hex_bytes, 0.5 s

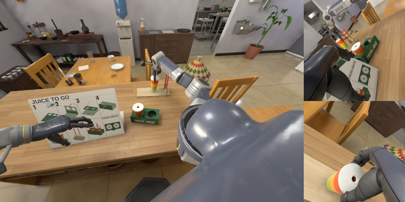R 22 473 725, 0 100 0, -4 0 100, 63, tips 15 2 126, 23 79 125, 6 80 125, -10 40 61, -21 39 55. L -313 412 201, 26 94 22, -72 34 -61, 96, tips 15 12 123, 23 -105 124, 6 -106 126, -10 -40 66, -22 -39 59. Base. Head -43 46. Camera 625, 0 72 69, 100 0 0

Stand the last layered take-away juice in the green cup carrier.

7FD8077ED80080080080180080080080080080080080080080280A7D37F580E7DD800800800800800800000800800800800800800800800800800800800800800800800800800800800
